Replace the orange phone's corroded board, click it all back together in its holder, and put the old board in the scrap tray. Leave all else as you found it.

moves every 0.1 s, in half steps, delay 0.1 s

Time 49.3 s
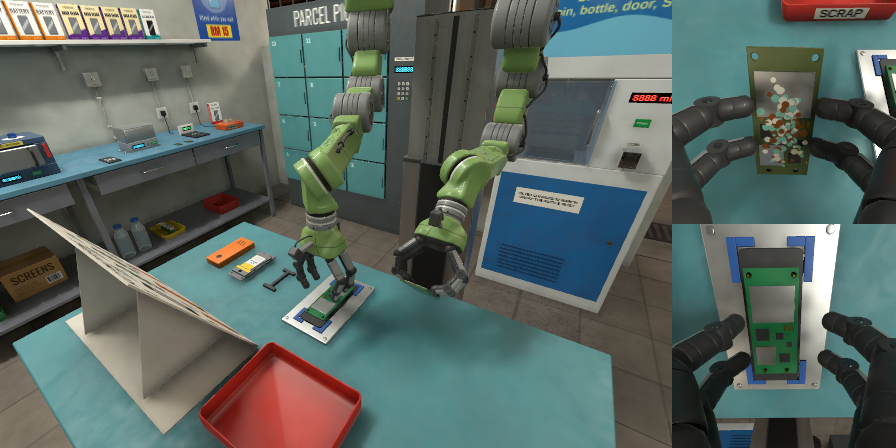C529 R486615386497600497418500557062t518461647i518539647m482538647r482461646e509539460 L534606366457571444421500561043t518529631i518471631m482471631r482529631e608563463

R412490573478502514500e498550595
R409494572479500516500e498542590
R409498572479500516500e501538583
R411498571479500516500e504534578 Le499500498
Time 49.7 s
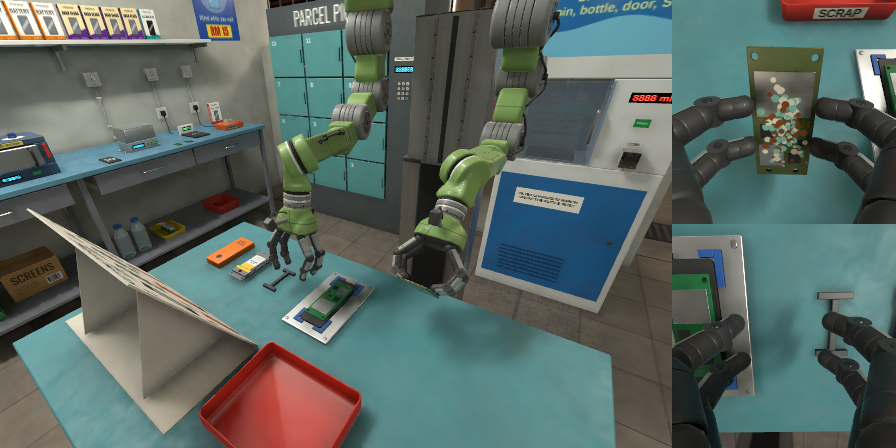C529 R468613400487597481418500557062t518461647i518539647m482538647r482461646e508548480 L534605366457570444421500561043t518529631i518471631m482471631r482529631e608563463

R412496570479502516500e506530571 Le499496498
R412496570479502516500e508526562 Le499494498
R414498571479500516500
R426498562483500513500
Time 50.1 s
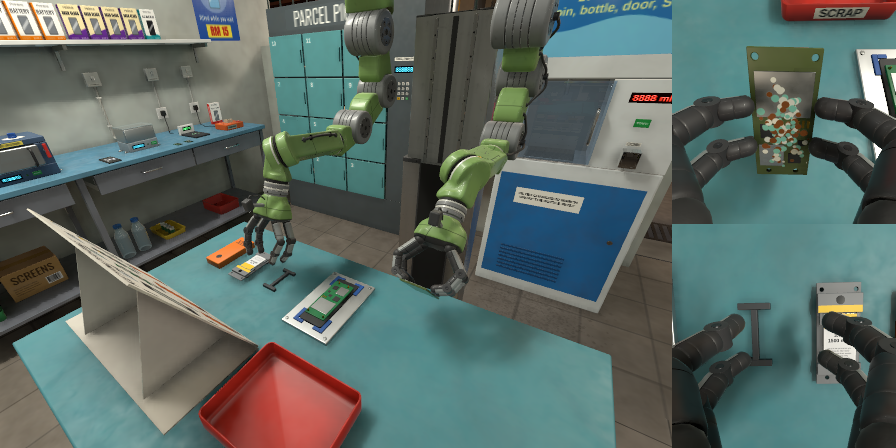C529 R448612414477591466418500558062t518461647i518539647m482538647r482461646e509555495 L534606366457571444421500561043t518529631i518471631m482471631r482529631e608562463

R447496543487502510500
R468498524493502508500
hold
R500498503
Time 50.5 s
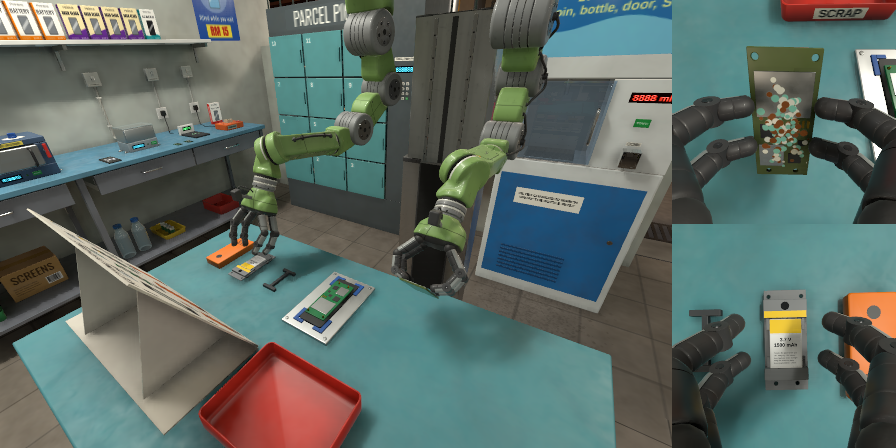C529 R438612422471587459419500558062t518461647i518539647m482538647r482461646e510558502 L534605366457570444421500561043t518529631i518471631m482471631r482529631e608562463

hold
hold
hold
hold
R503500500
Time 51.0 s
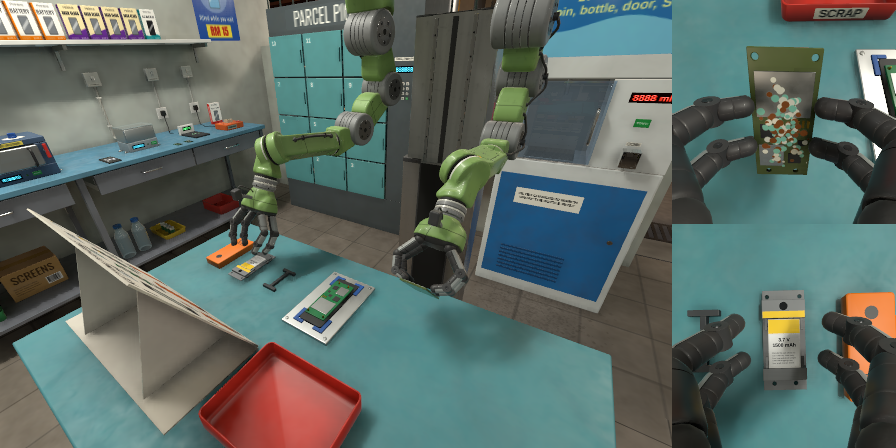C529 R438612422470587460419499558062t518461647i518539647m482538647r482461646e511558502 L534605366457570444421500561043t518529631i518471631m482471631r482529631e608562463

hold
hold
hold
R499508498511500491500
R498516497524500482500
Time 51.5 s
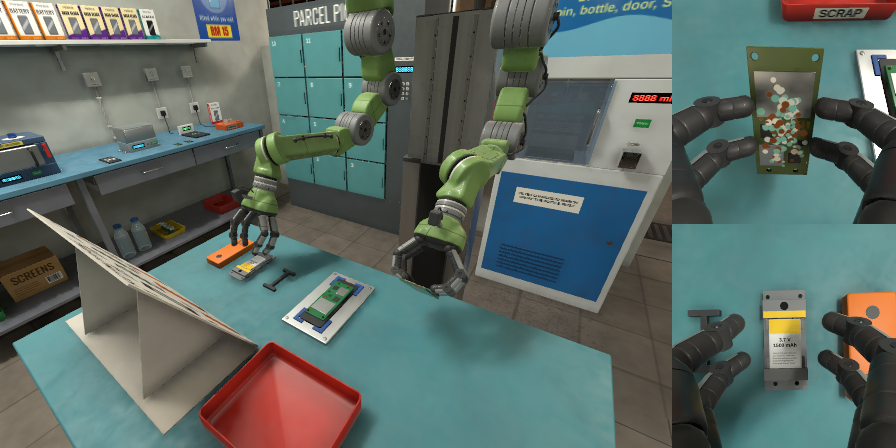C529 R438612422471587460419499558062t518461647i518539647m482538647r482461646e511558502 L534606366457570444421500561043t518529631i518471631m482471631r482529631e608562463

R495518494530500477500
R495520496533500477500
R495520496531500478500
R498520497531500478500
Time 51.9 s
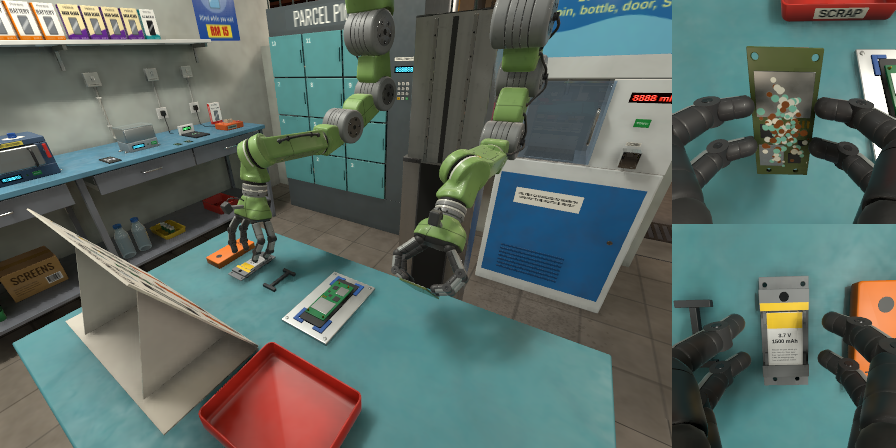C529 R437617421484596478419500558062t518461647i518539647m482538647r482461646e501552491 L534606366457571444421500561043t518529631i518471631m482471631r482529631e608562463

R500520497527500479500
R499520498522500483500
R500526500513500490500
R501526502
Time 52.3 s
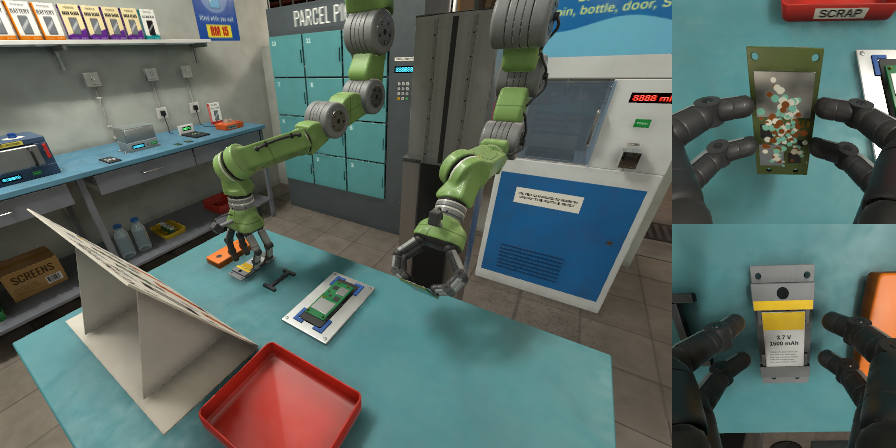C529 R437622421499600498419500558062t518461647i518539647m482538647r482461646e489545478 L534605366457570444421500561043t518529631i518471631m482471631r482529631e608562463

R502518503
hold
Rm500501500
Rt500503500i500497500m500497500r500503500
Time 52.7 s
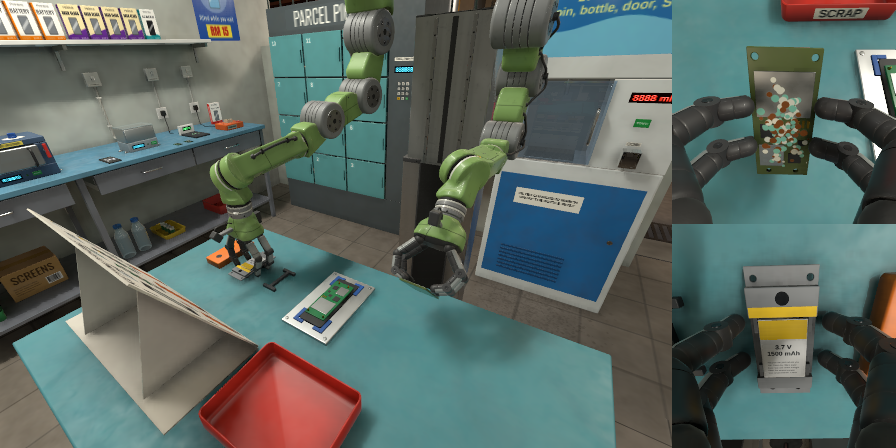C529 R437625421500600500419500558062t518461647i518539647m482538647r482461646e488545477 L534605366457570444421500561043t518529631i518471631m482471631r482529631e608562463

Rt500505500i500495500m500495500r500505500
R500500500t500505500i500495500r500505500
Rt500505500i500495500m500495500r500505500
R501500502500500500500t500505500i500495500m500495500r500505500
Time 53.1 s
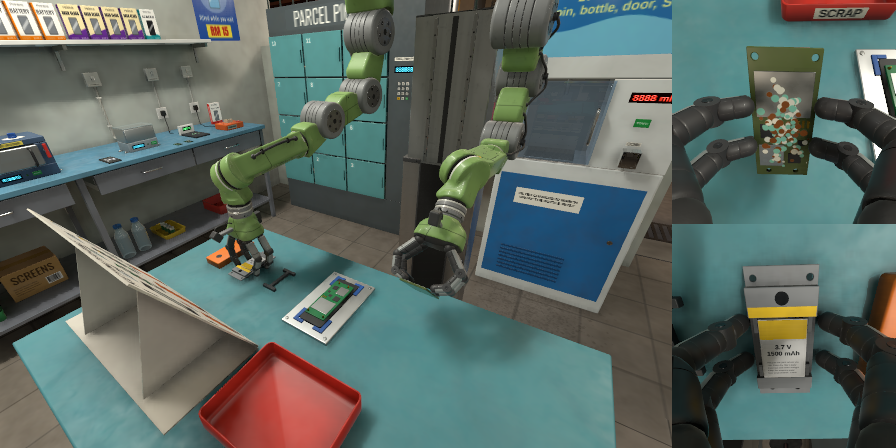C529 R437626421500600500419500558054t518465647i518535647m482536647r482465646e488545477 L534606366457570444421500561043t518529631i518471631m482471631r482529631e608562463

Rm500495500
Rt500504499i500493499m500494499r500506499
Rt500511497i500483496m500484496r500515496
Rt500518495i500474492m500475493r500524493
Rt500516495i500476493m500478494r500522494
Rt500515496i500478494m500480495r500520495
Rt500513496i500480495m500481495r500519495
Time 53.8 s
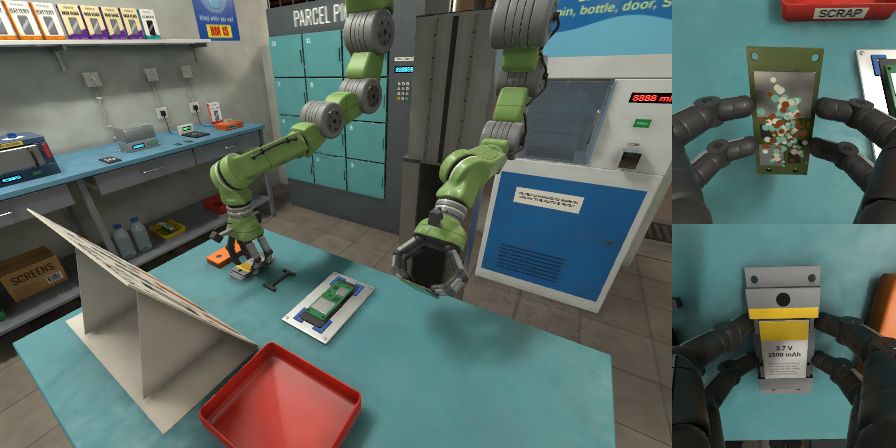C529 R437626421500600500419500558046t518469646i518532646m482532646r482469646e488545477 L534605366457570444421500561043t518529631i518471631m482471631r482529631e608562463

Rt500513497m500482496r500518496
Rt500512497i500481496r500517496
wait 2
R506472498m500483496
R514448492
R539452472
R569474452
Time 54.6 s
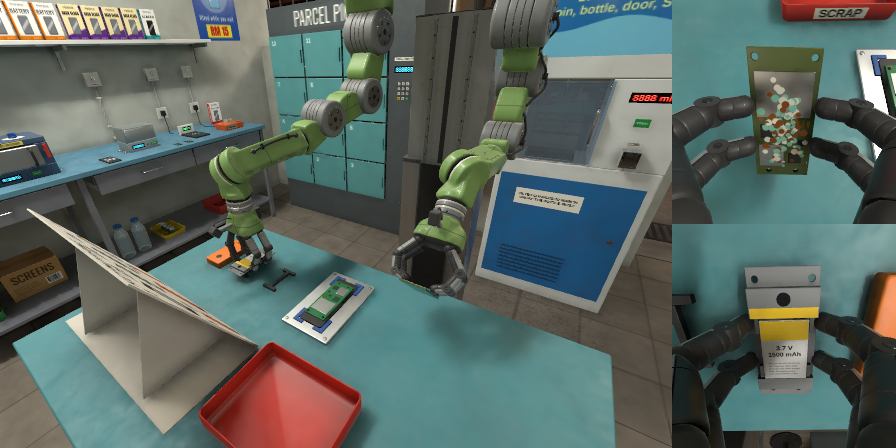C529 R438621420500600500419500558047t518469646i518532646m482532646r482469646e489544477 L534606366457571444421500561043t518529631i518471631m482471631r482529631e608562463

R585490440
R587496436
R588500437
R586500439
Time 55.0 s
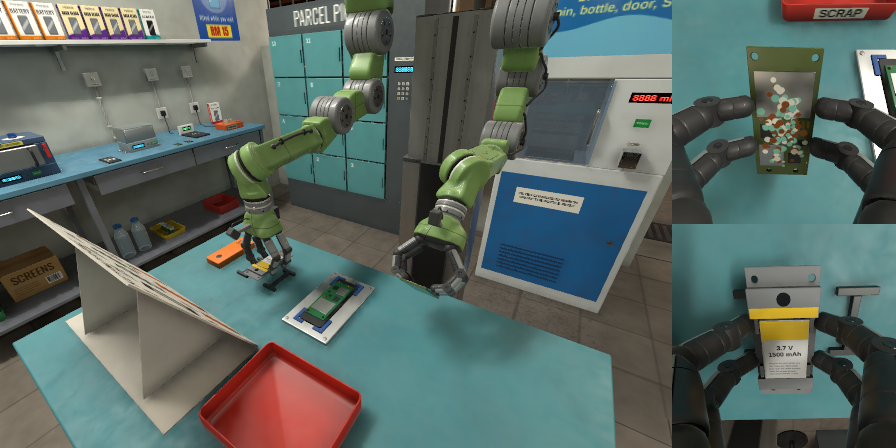C529 R454618408500600500419500558047t518469646i518532646m482532646r482469646e496542472 L534605366457570444421500561043t518529631i518471631m482471631r482529631e608562463

R586500439
R586498439
R585500440
R580500443
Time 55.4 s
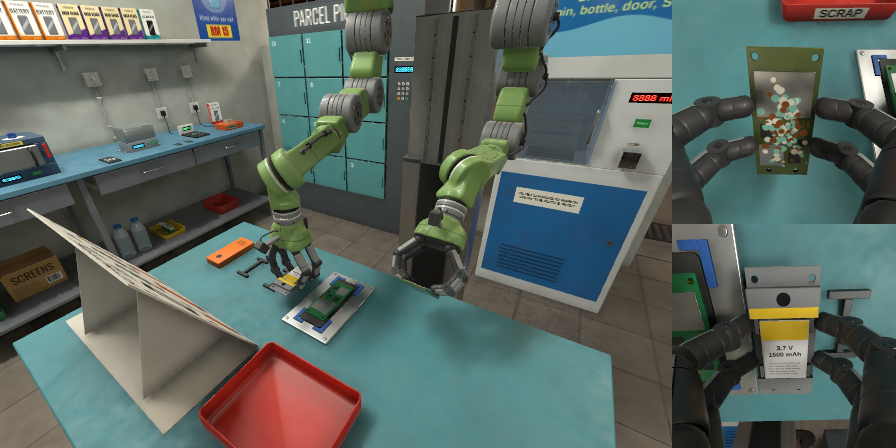C529 R472618395500600500419500558047t518469646i518532646m482532646r482469646e502539464 L534605366457570444421500561043t518529631i518471631m482471631r482529631e608562463

R563498457
R541498471
R520498487
hold
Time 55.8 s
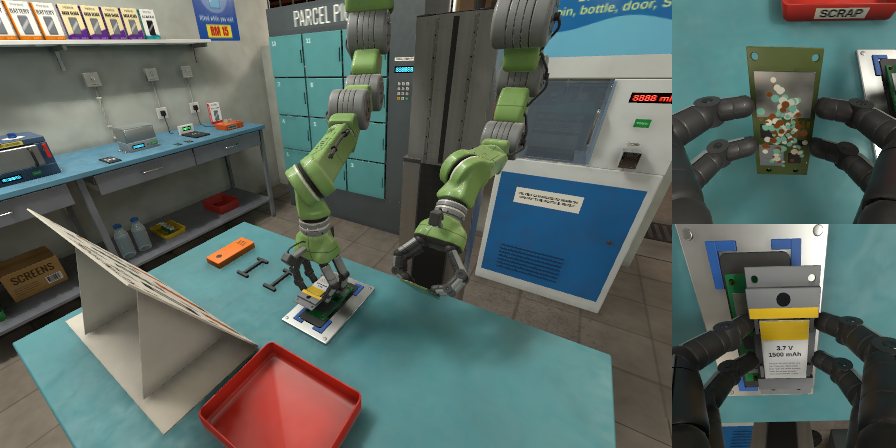C529 R486618385500600500419499558047t518469646i518532646m482532646r482469646e507536457 L534606366457570444421500561043t518529631i518471631m482471631r482529631e608562463

hold
hold
hold
hold
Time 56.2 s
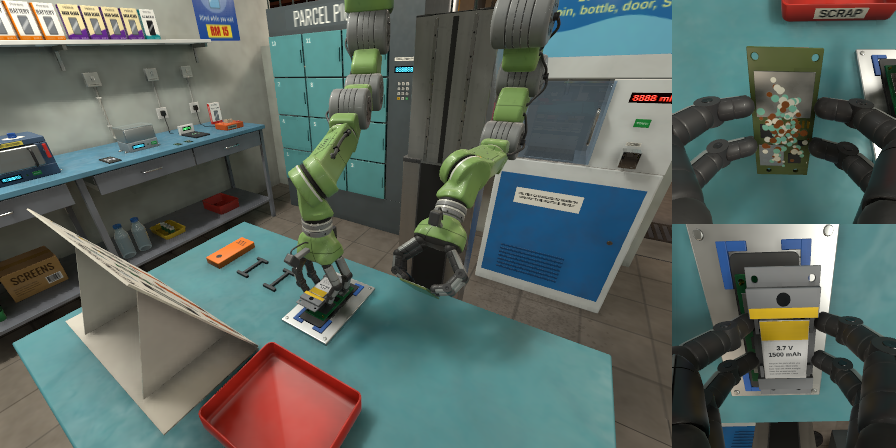C529 R486618384500600500419500558047t518469646i518532646m482532646r482469646e507536456 L534605366457570444421500561043t518529631i518471631m482471631r482529631e608562463

hold
R498498501
hold
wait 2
R516504501498500501500
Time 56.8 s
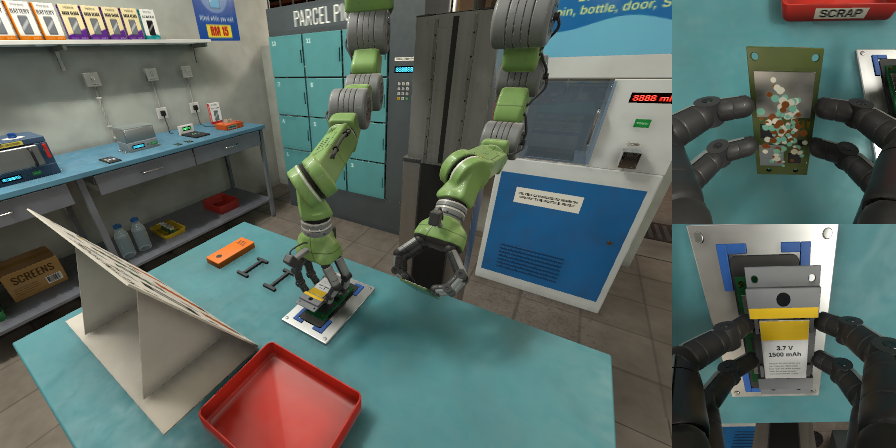C529 R486618384500600500419500558047t518469646i518532646m482532646r482469646e507536456 L534606366457570444421500561043t518529631i518471631m482471631r482529631e608562463

R528508496
R523510497
R510510500
R502514503
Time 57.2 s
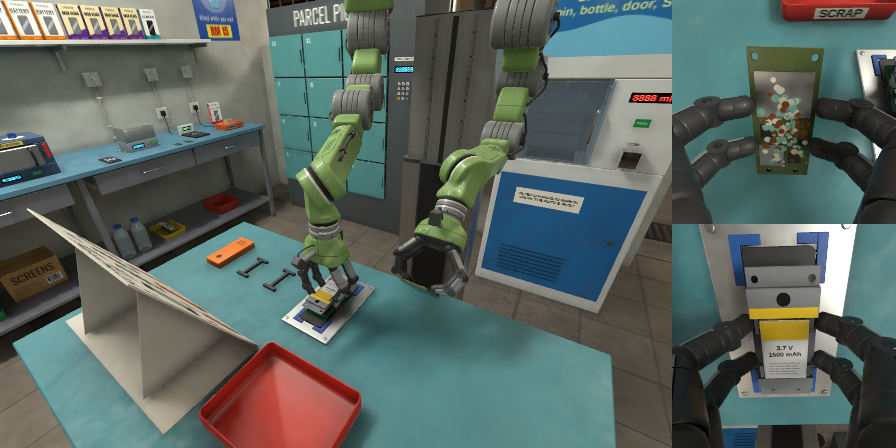C529 R490620383499600499419500558047t518469646i518532646m482532646r482469646e509537456 L534605366457570444421500561043t518529631i518471631m482471631r482529631e608562463

R500514503
R500512503498500501500
R500512503
hold
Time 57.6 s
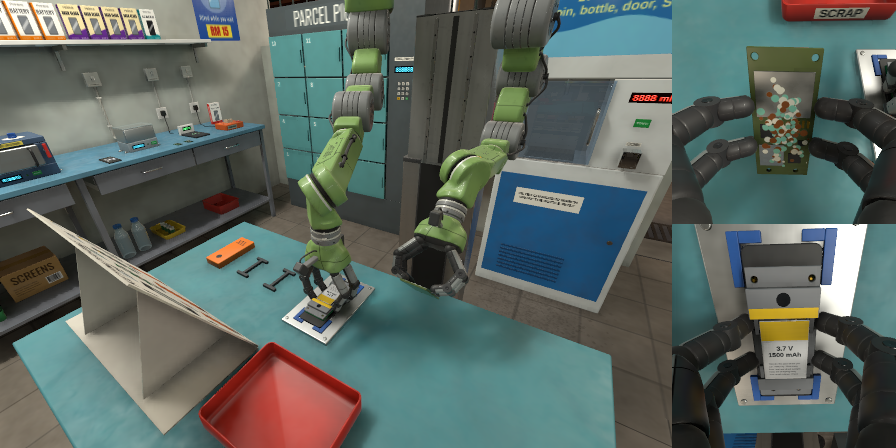C529 R490623383499600499419500558047t518469646i518532646m482532646r482469646e509538456 L534606366457570444421500561043t518529631i518471631m482471631r482529631e608562463

hold
hold
R500502503
R501498504
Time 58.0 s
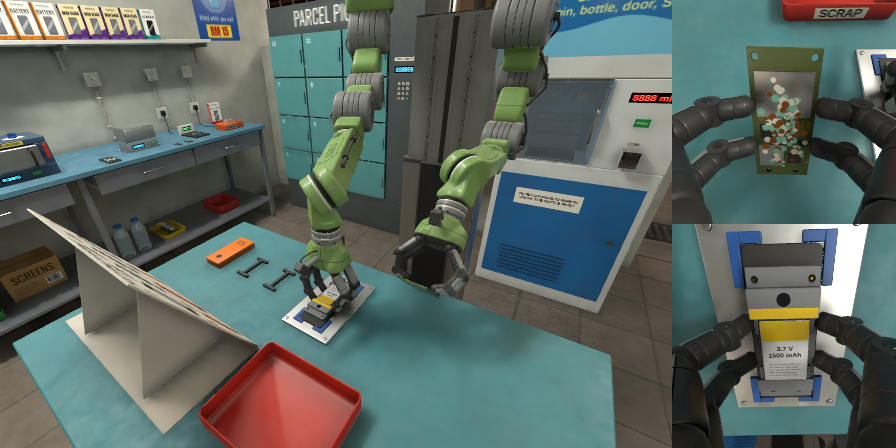C529 R490623383499600499419500558047t518469646i518532646m482532646r482469646e509538455 L534605366457570444421500561043t518529631i518471631m482471631r482529631e608562463

R501494504
hold
R500494503
hold
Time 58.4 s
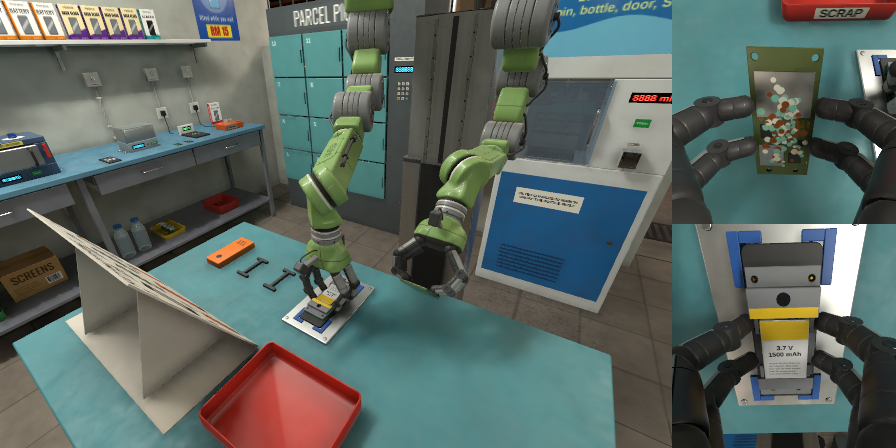C529 R490622383499600499419500558047t518469646i518532646m482532646r482469646e509538456 L534606366457571444421500561043t518529631i518471631m482471631r482529631e608562463

hold
hold
R501500502
R501504502t500509498i500485496m500487497r500513497
